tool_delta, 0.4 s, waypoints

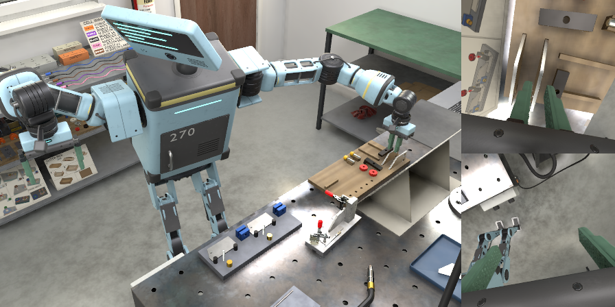R -452 700 884, 0 100 0, -88 0 -48, 110. L 628 1051 1447, 0 100 0, -64 0 77, 19. Base. Camera 1125, -1 59 80, 100 2 0

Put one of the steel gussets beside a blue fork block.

R500500500 L500499524500500500500
